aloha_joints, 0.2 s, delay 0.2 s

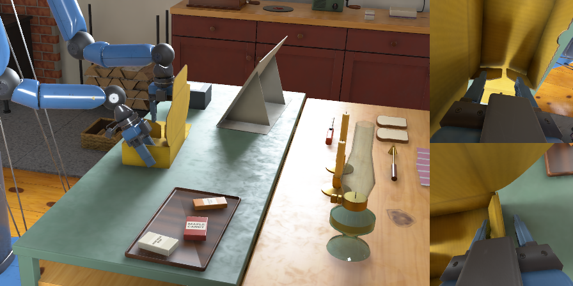R joints -19 1 86 -15 -57 24, 540 -105 30, 55 -4 -83, 0 -100 5, 52. L joints -14 16 82 0 -97 -76, 524 107 80, 2 0 -100, -100 0 -2, 64. Torso joints 768. Base. Camera 999 -1734 819, -15 91 -40, 98 17 3
[-0.239, 0.278, 1.437, -0.001, -1.697, -1.329, 0.68, -0.339, 0.023, 1.494, -0.267, -0.991, 0.414, 0.55, 0.768, 0.000, 0.000, 0.000]

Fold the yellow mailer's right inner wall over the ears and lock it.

[-0.236, 0.282, 1.396, 0.000, -1.676, -1.331, 0.69, -0.333, 0.028, 1.490, -0.266, -1.004, 0.411, 0.45, 0.767, 0.000, 0.000, 0.000]
